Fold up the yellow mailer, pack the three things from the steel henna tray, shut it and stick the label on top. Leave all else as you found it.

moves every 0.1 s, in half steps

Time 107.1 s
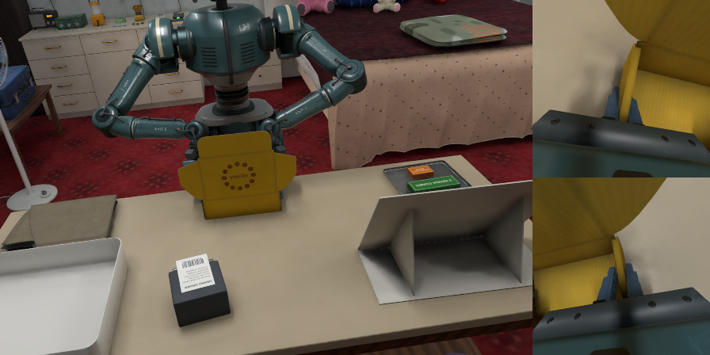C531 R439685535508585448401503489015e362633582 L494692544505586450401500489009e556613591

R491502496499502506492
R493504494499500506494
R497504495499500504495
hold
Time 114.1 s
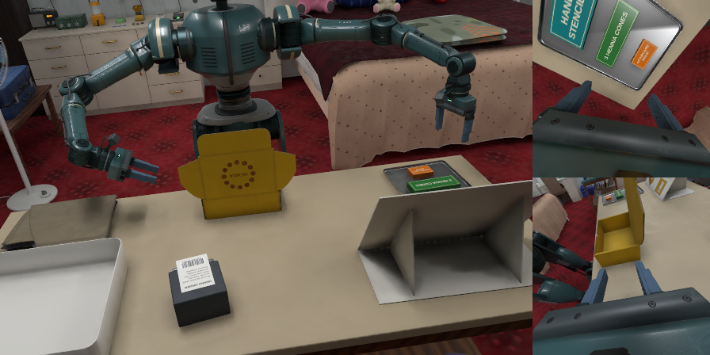C531 R405659534588547508509500400050e335612598 L629657566500600500459500591099e588588628

L500500500 B503518465
B504524453
B505528446
B505528446
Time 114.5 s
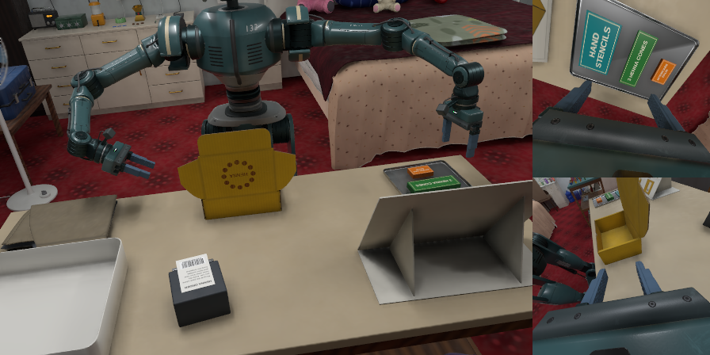C531 R399659542588547495494500400050e338612614 L625657541500600500472500596099e593588610

B504524451
B503519462
B502511477
hold
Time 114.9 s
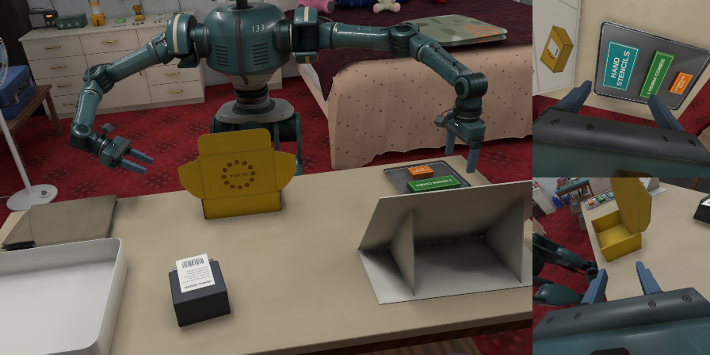C531 R396659548587547486484500401050e343612628 L621657524500600500482499598099e595588594

hold
hold
hold
hold
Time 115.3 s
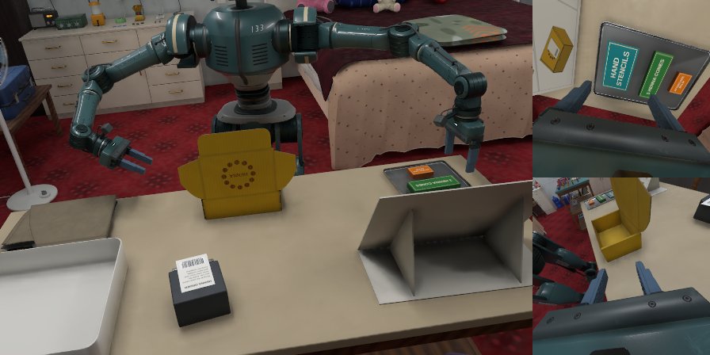C531 R395659548587547486485500401050e343612628 L620657525500600500482500598099e595588594

R500504500 L500504500
R500514500e500514500 L500514500e500514500
R500532500e500532500 L500530500e500532500
R500544500e500542500 L500544500e500542500
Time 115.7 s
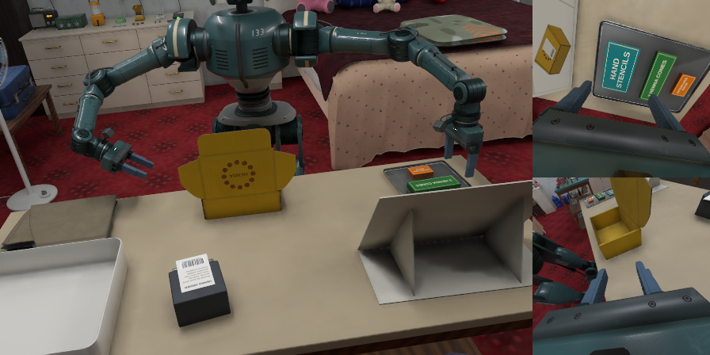C531 R395664548587547486485500401050e343616627 L620662525500600500482500598099e595592594

R500544500e500542500 L500546500e500542500
R500538500e500540500 L500540500e500540500
R500526500e498532502 L500526500e500532500
R500512500
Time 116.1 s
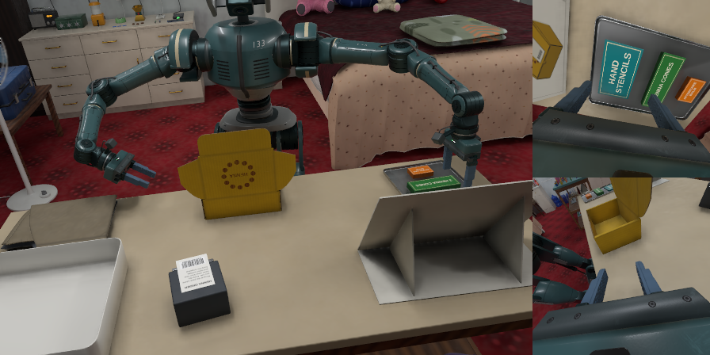C531 R396671548587547486485500401050e343625628 L620670525500600500482500598099e595600594

hold
hold
hold
hold
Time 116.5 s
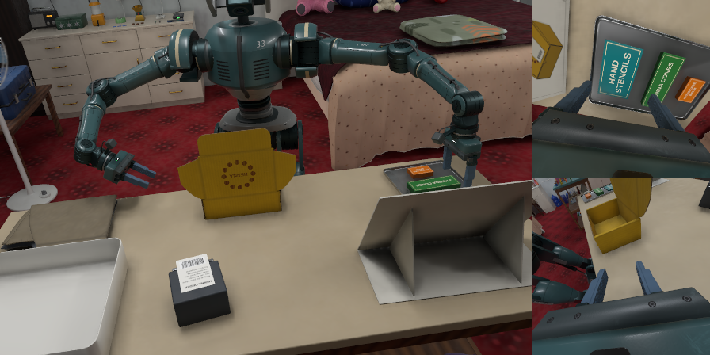C531 R395671548587547486485500401050e343625628 L620669525500600500482500598099e595600594

L498534496500500500503
L496566494
L496580494
L498574494
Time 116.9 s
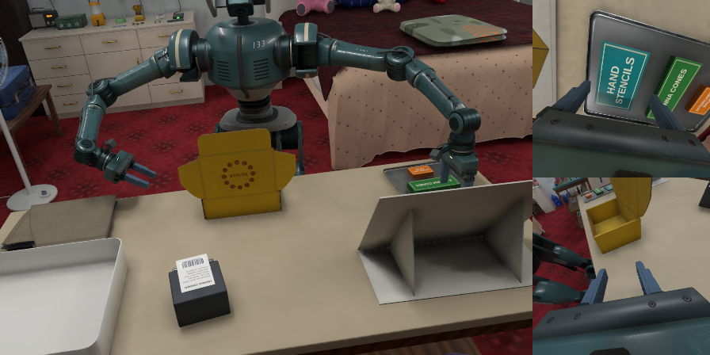C531 R395671548587547486485500401050e343625628 L620683524500600501482499598102e593605591

L498562496
L500550498
L500534500
L500520500
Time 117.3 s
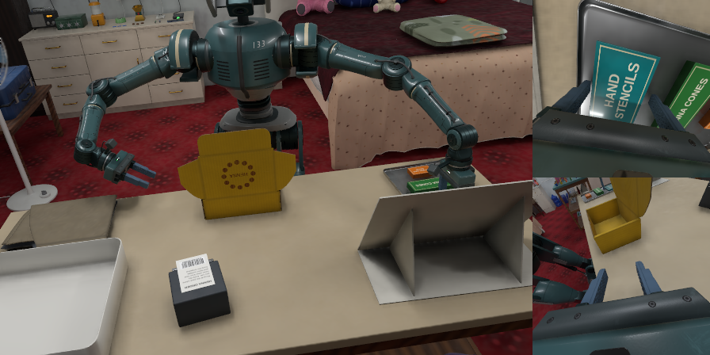C531 R395671548587547486485500401050e343625628 L620693523500600500482500598102e590611587

L500510500
L500504500
hold
L500500500500500500497
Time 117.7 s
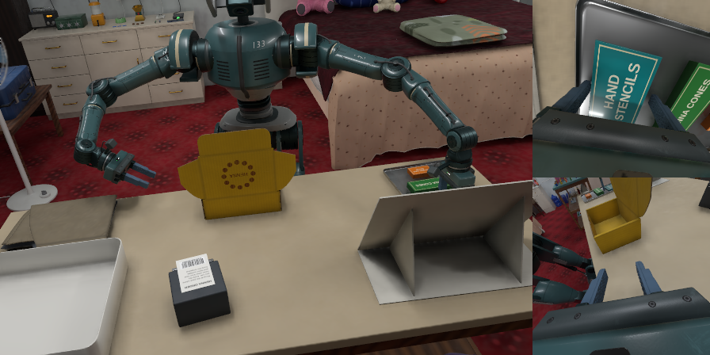C531 R395671548587547486485500401050e343625628 L620693523500600500482500598102e589612587

hold
L500500500500500500497
hold
L500500500500500500497
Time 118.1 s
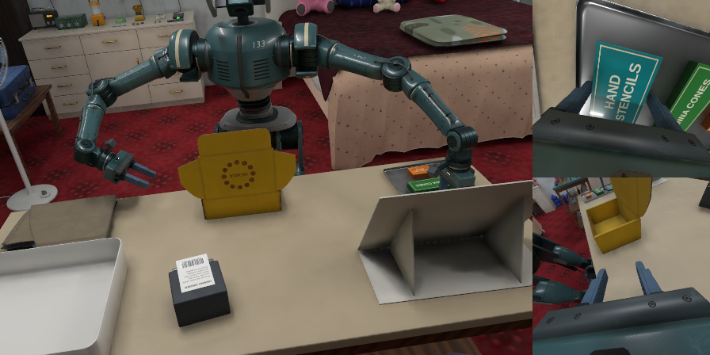C531 R395671548587547486485500401050e343625628 L620693523500600500482500598093e589612587

hold
L500500500500500500497
hold
L500500500500500500497
hold
L500500500500500500497
hold
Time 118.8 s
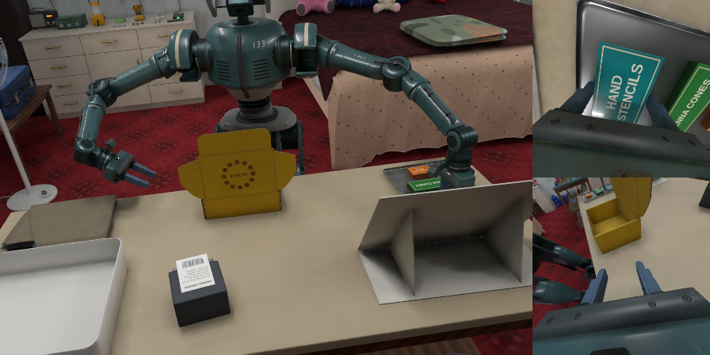C531 R395671548587547486485500401050e343625628 L620693523500600500482500598089e590612587

L500498500500500500497
L500488500500500500497
L500474500500500500497
L500452500
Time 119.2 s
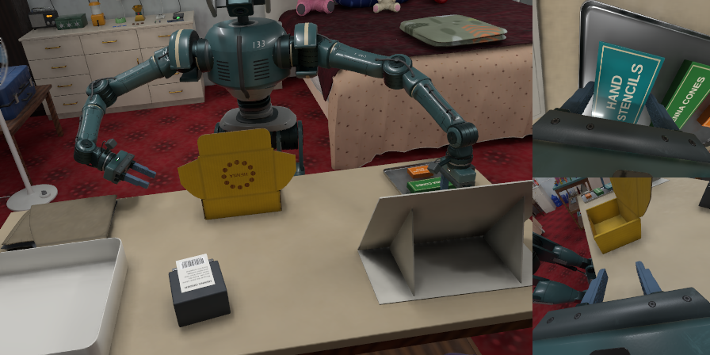C531 R395671548587547486485500401050e343625628 L620689523500600500482500598088e590610588

L500438500500500500497e514464516
L500456500
L500486502
hold
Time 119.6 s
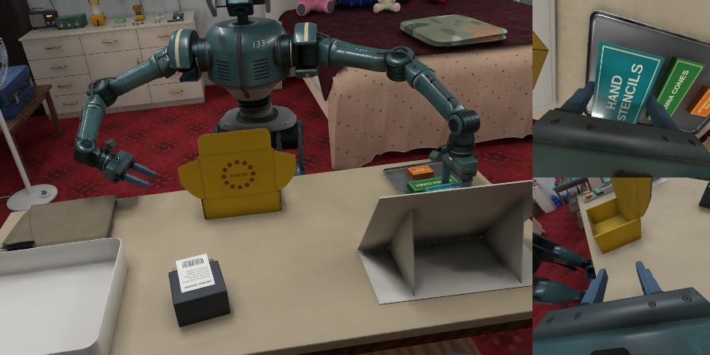C531 R395671548587547486485500401050e343625628 L620682524500600500482500598088e593605590

hold
L482484526
L464468554
R500498502 L457460572500502500500
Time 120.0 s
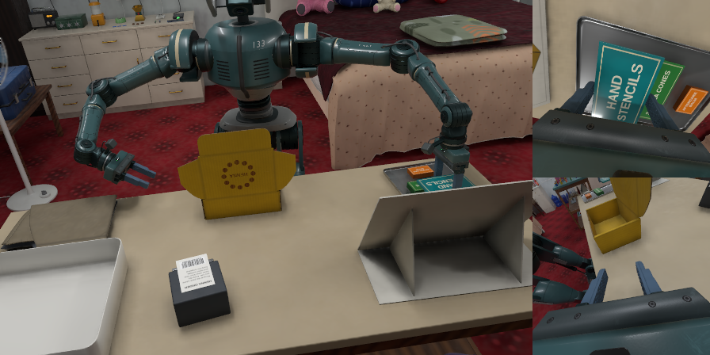C531 R395671548587547486485500401050e343625627 L615677531500600500482500598088e598602599

L453458576
L445460572
L432464566500502502500
L418474553
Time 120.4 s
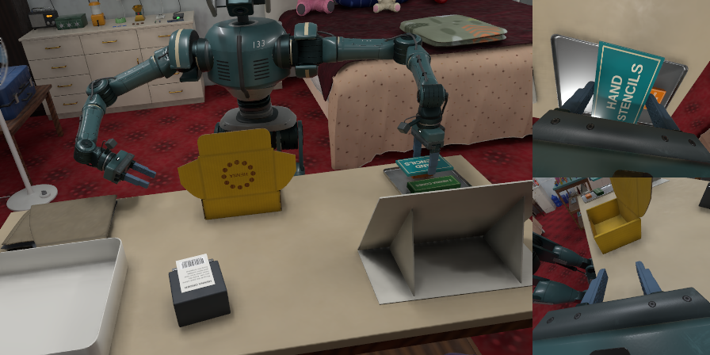C531 R395671548587547486485500401050e343625628 L601669546500600499484501599088e605602619

L406486533502502500500
L400496519
L398500513
L396500513500502502500
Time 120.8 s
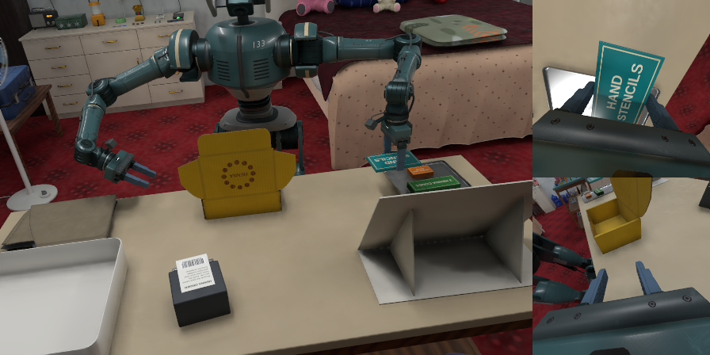C531 R395671548587547486485500401050e343625628 L579668550501600500484500599088e605603621

L396500513
L396498513
L398498511502502502500e488490452
Re500498500 L398500513e484484444
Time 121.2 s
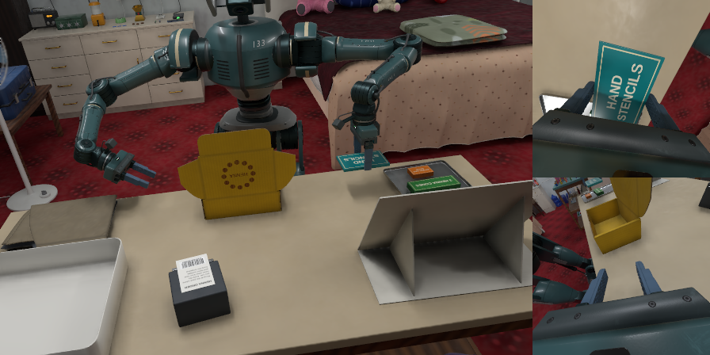C531 R395671548587547486485500401050e343624628 L557668553500600500486500599088e603601613

L396500513500502500500
L398498511500502500500
L398498511
L398500507500502502500e457484422
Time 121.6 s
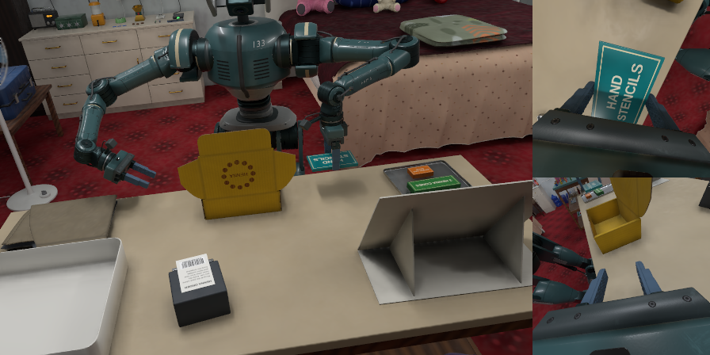C531 R395671548587547486485500401050e343624628 L534667556500600500487500599088e597598597

L398500503
L398498495500502500500
L398498489
L398500485500502502500
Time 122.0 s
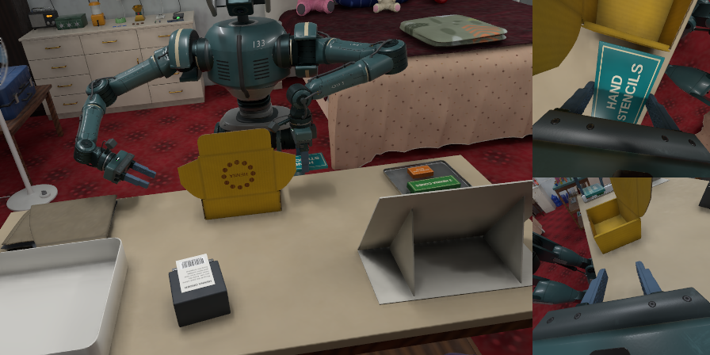C531 R395671548587547486485500401050e343624627 L511667554501600500488500599088e583596579

L398500485e414492431
L398500485e412490439
L398498485
L398498485
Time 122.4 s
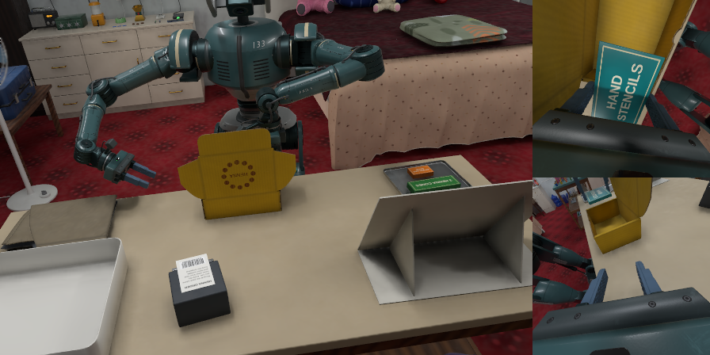C531 R395671548587547486485500401050e343625628 L488667551500600500488500599088e563595565

L400500485
L406514485
L418536487e418518479
L444564490
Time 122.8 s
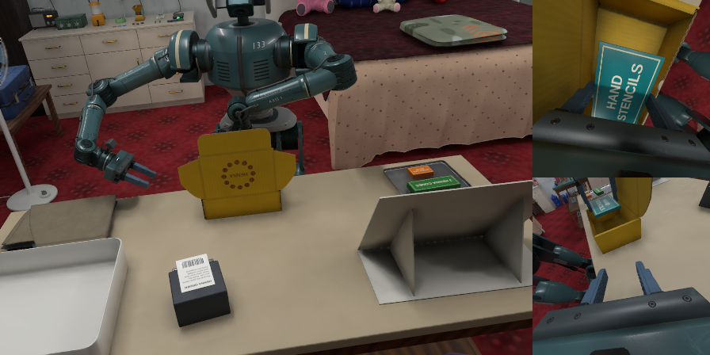C531 R396671548587547486485500401050e343625628 L469673548500600500489500599088e543598558

L476586494
L496588498
L502576498
L502552498
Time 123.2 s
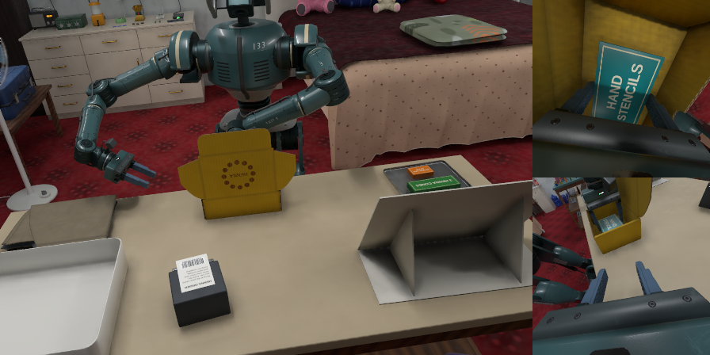C531 R395671548587547486485500401050e343625628 L467691548500600500489500599088e537608557

L502532500
L502516500
hold
L500500500
hold
L500500500500500500508
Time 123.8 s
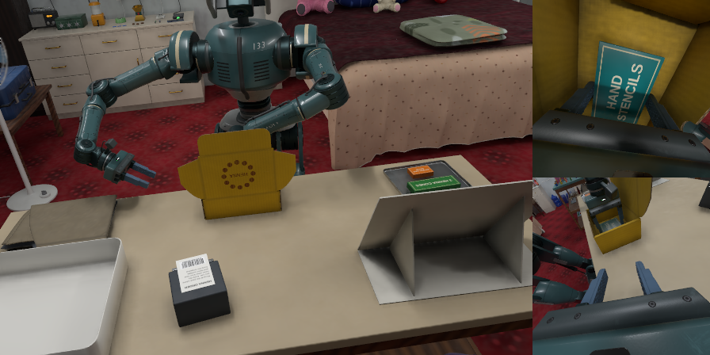C531 R395671548587547486485500401050e343625628 L467693548500600500489500599088e537611557

hold
hold
hold
hold
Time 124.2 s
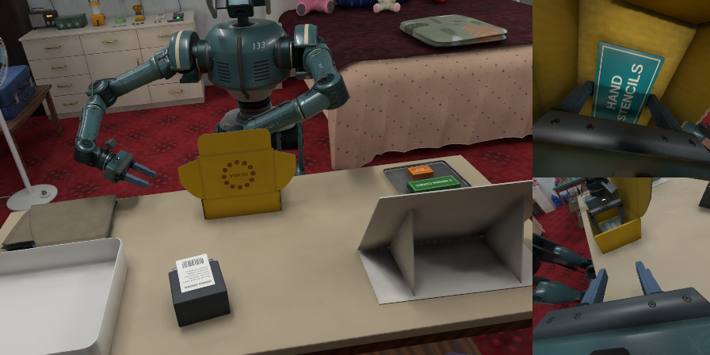C531 R395671548587547486485500401050e343625628 L467693548500600500489500599096e537611557

L500472500
L500426502
L510400502
L524400506e536440506
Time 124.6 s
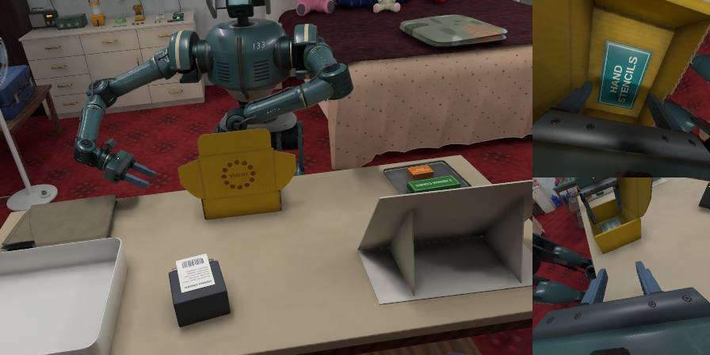C531 R395671548587547486485500401050e343625628 L469677548500600500489500599096e540604557

L550424510
L580456511
L600482515
L606496515500500498497
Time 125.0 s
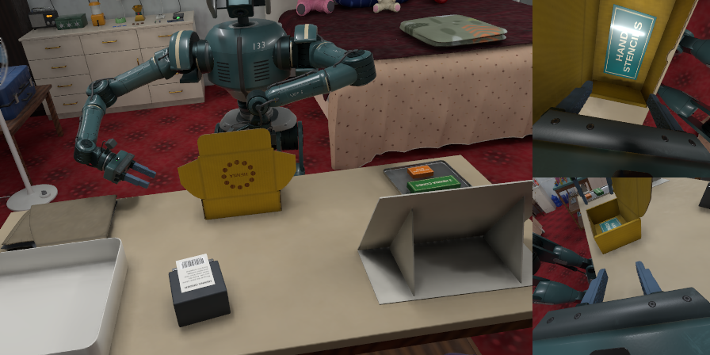C531 R396671548587547486485500401050e343625628 L487668551499600500489500599095e557597562

L608502515e598492549
L606504517502500500497
L606504517
L608502515500498498497
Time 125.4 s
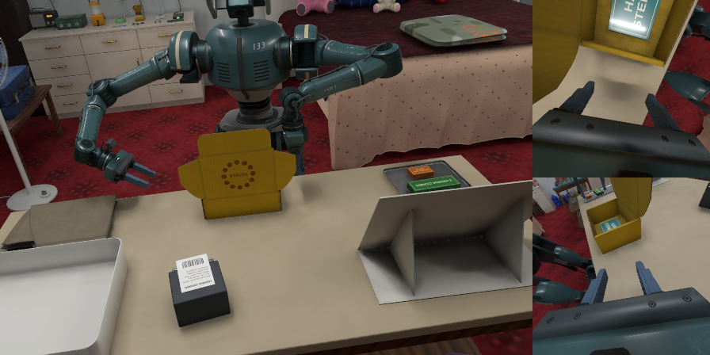C531 R395671548587547486485500401050e343625628 L511669554499600500488500599087e578597575

L606504513500498498500
L606504511500498500497
L608506505e561508588
L608506499502498498497
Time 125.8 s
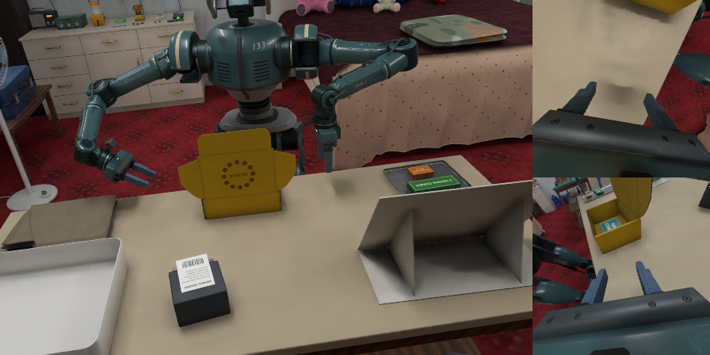C531 R395671548587547486485500401050e343625628 L534670556499600500487500599081e595599594

L606506495
L606508495500498498497
L608508493
L608508493500498500497
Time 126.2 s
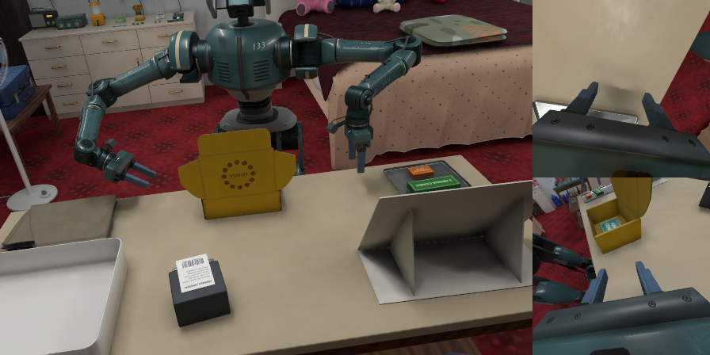C531 R395671548587547486485500401050e343625628 L558672555500600500486500599075e603603611

L606508493500496500500
L606508491
L606508491500498498500
L606508491
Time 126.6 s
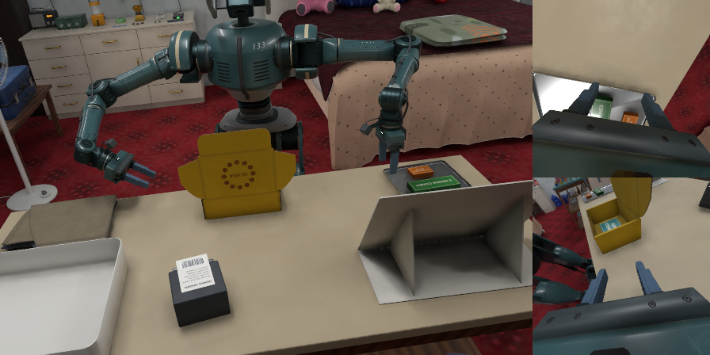C531 R395671548587547486485500401050e343625628 L582673553500600500484500599075e605604622

L608508493500498500500
L606508493500498500497
L606506491498498498500
L604506491498498498500
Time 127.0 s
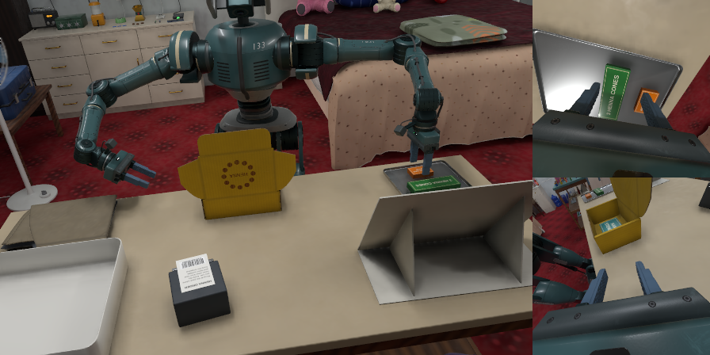C531 R395671548587547486485500401050e343625628 L602675551499600500483500598072e606605625

L582506495500498498500
L542504498
L514500498
hold
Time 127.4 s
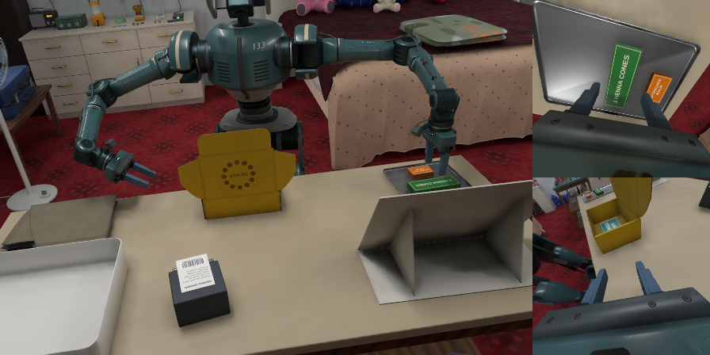C531 R395671548587547486485500401050e343625628 L614676551500600500482500598072e605605624

hold
L500504500
L502522500
L504540500
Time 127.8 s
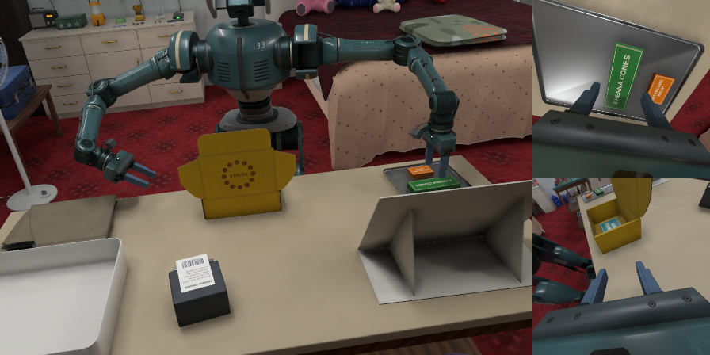C531 R395671548587547486485500401050e343625628 L614679551500600500482500598072e605605623

L506548500
L506548500
L504544500
L502536500
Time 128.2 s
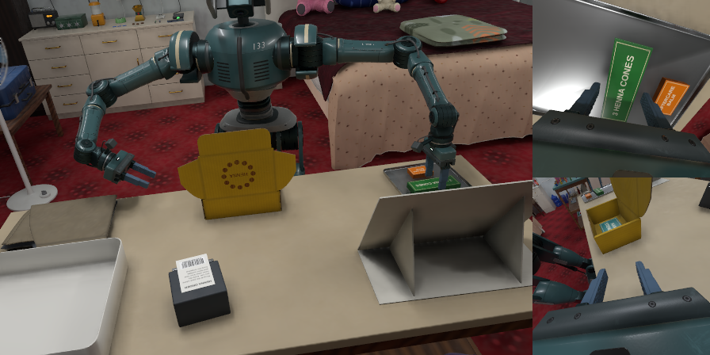C531 R395671548587547486485500401050e343625628 L615689551500600500482500598072e605605620

L500528500
L500520500
L500510500
hold
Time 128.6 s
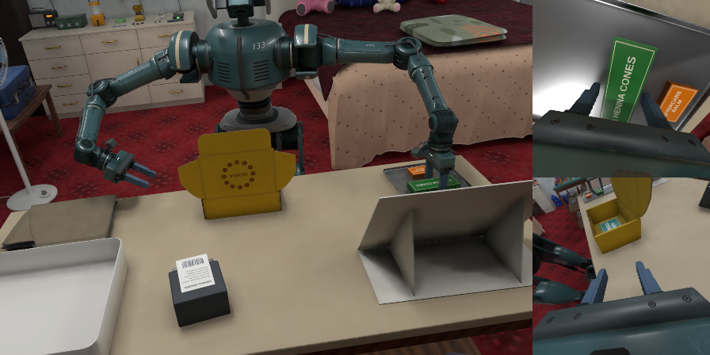C531 R395671548587547486485500401050e343625628 L615693551500600500482500598072e604606618

L500500500
L500500500500500500497
hold
L500500500500500500497
hold
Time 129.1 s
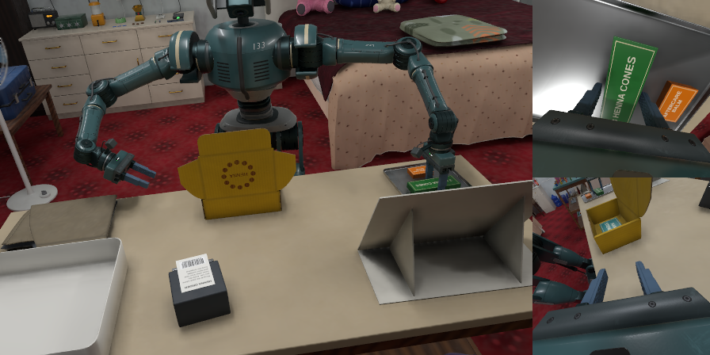C531 R395671548587547486485500401050e343625628 L615693551500600500482500598066e604606618

L500500500500500500497
hold
L500500500500500500497
hold
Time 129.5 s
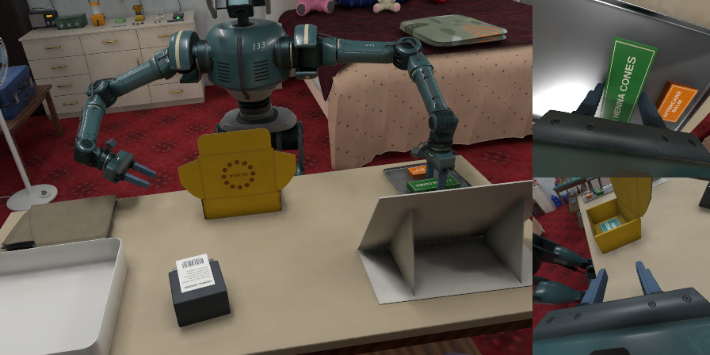C531 R395671548587547486485500401050e343625628 L615693551500600500482500598060e604606618

L500500500500500500497
hold
L500500500500500500497
hold
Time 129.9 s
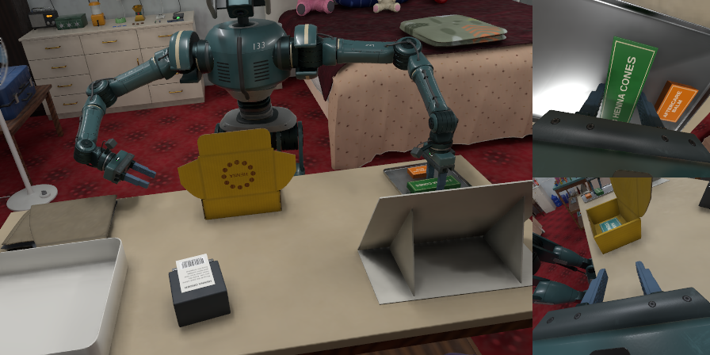C531 R395671548587547486485500401050e343625628 L615693551500600500482500598055e604606618

L500500500500500500497
hold
L500498500500500500497
L500488500
L500474500
L498454500500500500497
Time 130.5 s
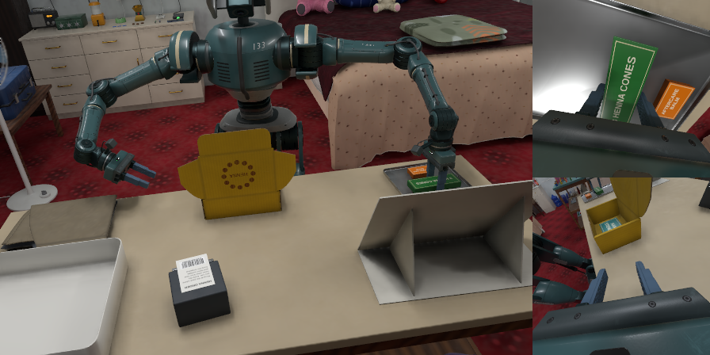C531 R395671548587547486485500401050e343625628 L616690551500600500482500598054e605605619

L498442500
L500460500
hold
L502500500
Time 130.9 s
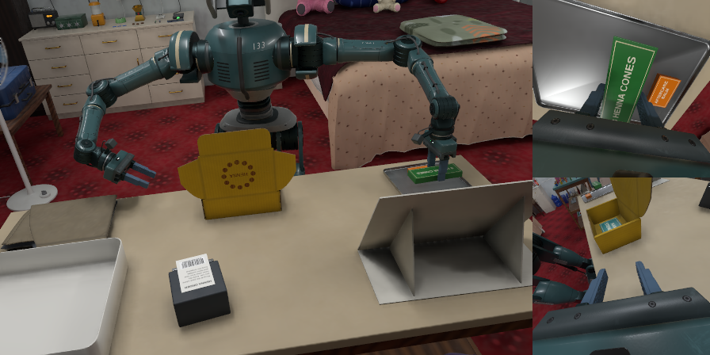C531 R395671548587547486485500401050e343625628 L615682551500600500482500598054e605605622

hold
L494494500
L468466496
L440438494500502500500
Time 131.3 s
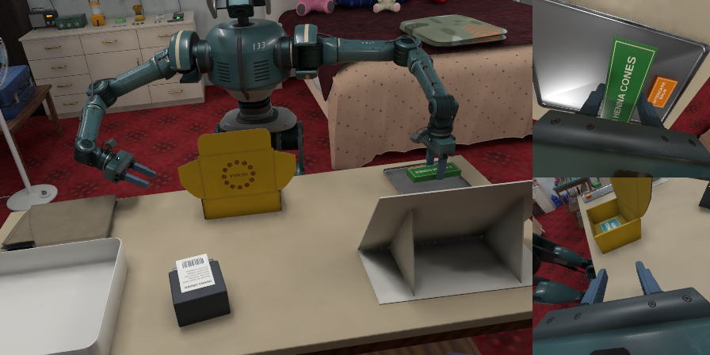C531 R396671548587547486485500401050e343625628 L613679550500600500482500598054e605605623

L420436497
L410452501500502500500
L402472503
L398490507500502502500
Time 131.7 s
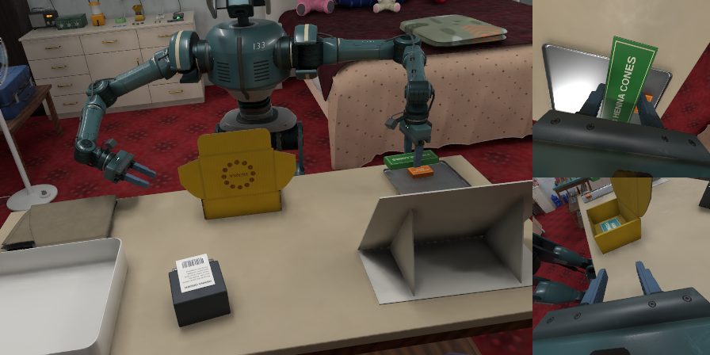C531 R395671548587547486485500401050e343625628 L593668550501600500483501599054e606604624

L394498509
L394498509500502502500
L394500511
L394500511502502500500
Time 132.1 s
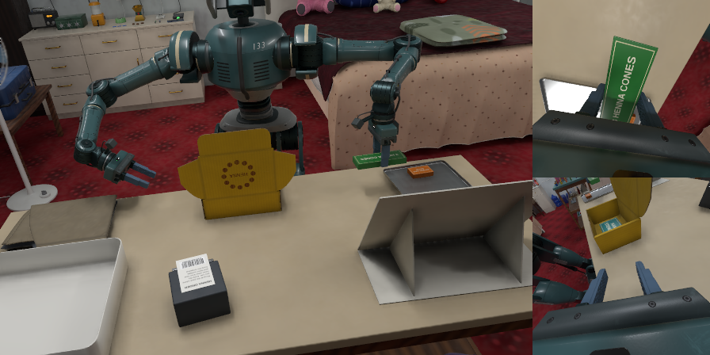C531 R395671548587547486485500401050e343625628 L570668553500600499484501599054e605604619

Re500500498 L396498509e488494448
L396498509500502502500e484492442
L394498511500504502500e476490436
L396500511
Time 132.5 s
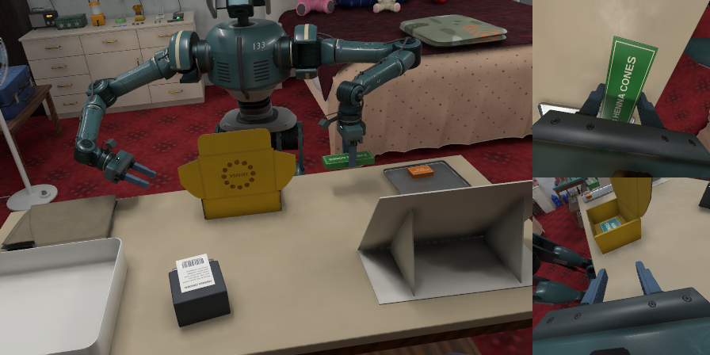C531 R395671548587547486485500401050e343625628 L547668555500600500486500599054e601602606

L394498507
L394500505500502500500
L396500501
L396498493500502502500e433492414
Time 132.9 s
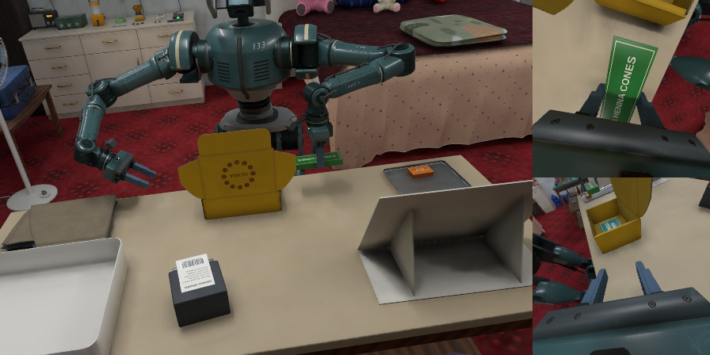C531 R395671548587547486485500401050e343625628 L523668556501600500488500599054e590602587

L396498489500502502500e427490419
L396500487e421496425
L396500487e414500431
L396498487e408500439
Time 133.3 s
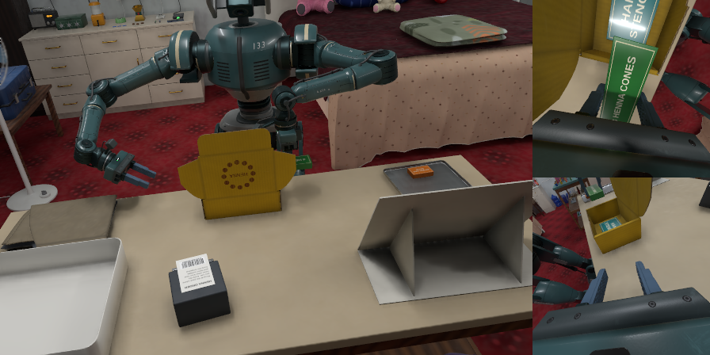C531 R396671548587547486485500401050e343625628 L503668554500600500488500599054e572601570

L396498487e406498447
L398500487
L400510487
L408526487
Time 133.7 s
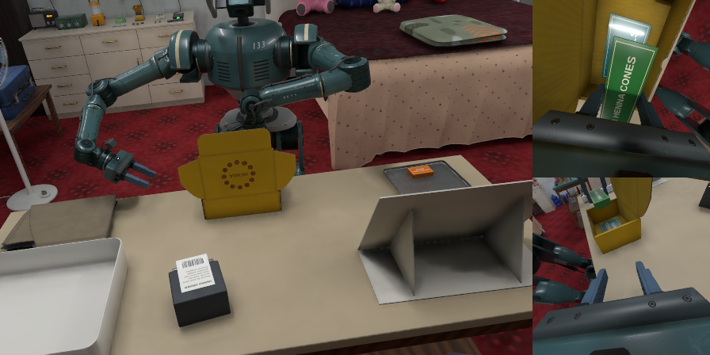C531 R395671548587547486485500401050e343625628 L477668551500600500488500599054e550602559

L440558490
L474586496
L494586498
L500566498e494532502
